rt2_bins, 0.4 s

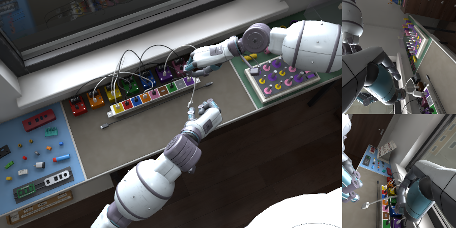R 627 -134 273, 11 32 -94, 31 89 34, 0, tips 23 49 134, 28 64 136, 9 56 78. L 518 -107 236, 75 -9 -65, -2 99 -16, 14, tips 21 -34 153, 23 -82 155, 9 -55 93. Base. Camera 148 151 1299, 34 -14 -93, -39 -92 0

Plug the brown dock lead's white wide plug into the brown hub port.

0 123 135 127 128 128 128 255 128 128 128 128 128 128 128 128 128 124 134 129 128 128 128 224 128 128 128 128 128 128 128 128 128 128 128 128
